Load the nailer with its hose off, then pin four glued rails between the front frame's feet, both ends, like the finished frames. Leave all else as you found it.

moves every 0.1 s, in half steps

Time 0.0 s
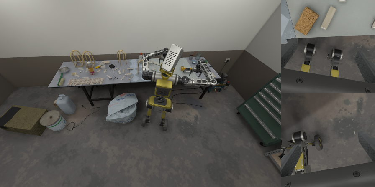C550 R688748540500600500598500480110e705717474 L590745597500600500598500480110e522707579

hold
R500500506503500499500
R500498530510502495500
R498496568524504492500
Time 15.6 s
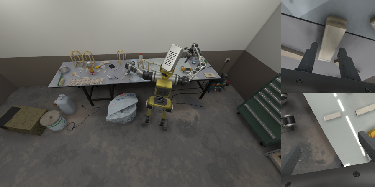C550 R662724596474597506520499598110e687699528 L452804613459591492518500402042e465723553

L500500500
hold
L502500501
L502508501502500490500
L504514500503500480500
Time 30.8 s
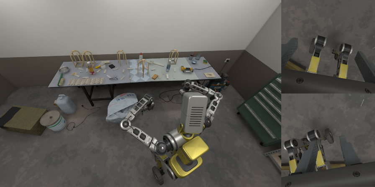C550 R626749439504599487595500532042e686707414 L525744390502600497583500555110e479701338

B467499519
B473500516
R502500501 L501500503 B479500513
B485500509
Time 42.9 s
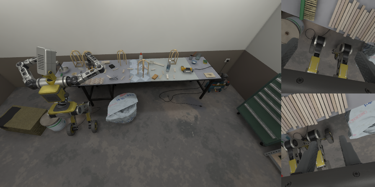C550 R339749560500599486600500498042e387707515 L227744548501600496597500524110e167701511

B507500496
B508500495
B508500495
B508500495
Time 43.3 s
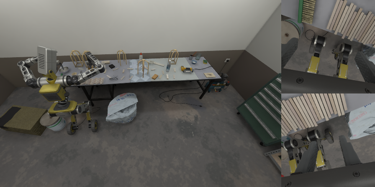C550 R340749563500599486600500497042e387707517 L228744552501600496597500523110e168701516

B509500495
B510500495
B510500494
B510500494
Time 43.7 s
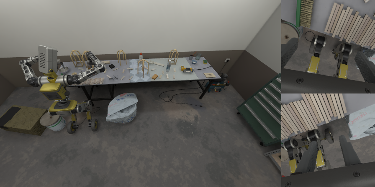C550 R341749566499599486600500495042e388707519 L229744557501600496598500521110e168701521

B511500494
B511500494
B511500493
B511500493
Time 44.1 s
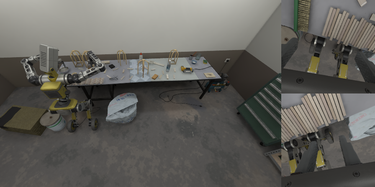C550 R343749569499599486600500493042e388707521 L230744563501600496598500519110e168701528

B511500494
B510500494
B510500494
B510500494
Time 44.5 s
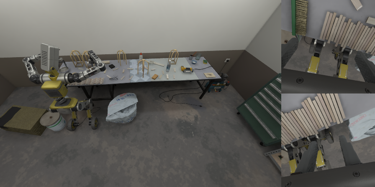C550 R344749572499599486600500491042e389707524 L232744568501600496598500517110e169701534

B510500495
B509500495
B508500495
B508500495
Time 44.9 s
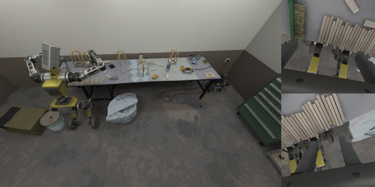C550 R345749575499599486599500490042e389707526 L233744572501600496599500516110e170701540

B507500496
B506500496
B506500497
B505500497
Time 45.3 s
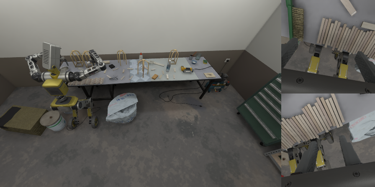C550 R346749577499599486599500489042e390707527 L234744575501600496599500515110e170701544

B504500498
B503500498
hold
hold
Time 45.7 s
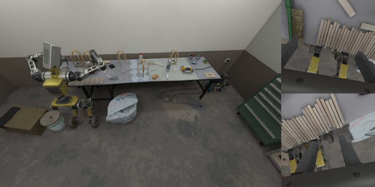C550 R347749577498599486599500488042e390707528 L234744577501600496599500514110e171701546

hold
hold
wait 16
R500504500 L500504500
R500516500e500516500 L500516500e500516500
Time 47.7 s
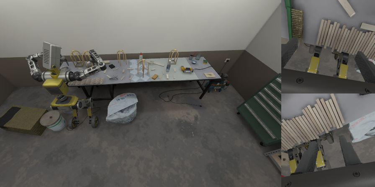C550 R346749577498599487599500488042e390707528 L234744576501600496599500514110e171701546

R500532500e500534500 L500532500e500532500
R500546500e500544500 L500546500e500544500
R500552500e501546498 L500552500e498548499
R500550500e500546500 L500550500e500548500
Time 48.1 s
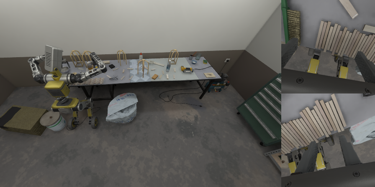C550 R346760577498599486599500488042e390716528 L234755576501600496599500514110e171710546

R500546500e500546500 L500548500e500546500
R500544500e500544500 L500544500e500546500
R500544500e500544500 L500544500e500546500
R500536500e499542502 L500538500e500542500
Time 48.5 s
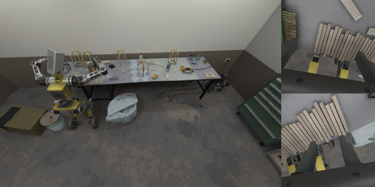C550 R346770577498599486599500488042e390726528 L234765576501600496599500514110e170720546

R500522500e499532502 L500524500e503530499
hold
R500502500
hold
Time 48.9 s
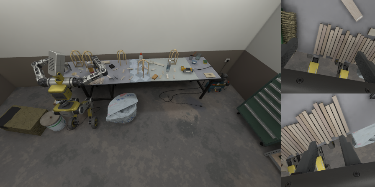C550 R346771577498599487599500488042e390730528 L234766576501600496599500514110e171724546

hold
hold
R498504510501484503500 L499506508500496500460
R496506522501468503500 L498512516500490500460
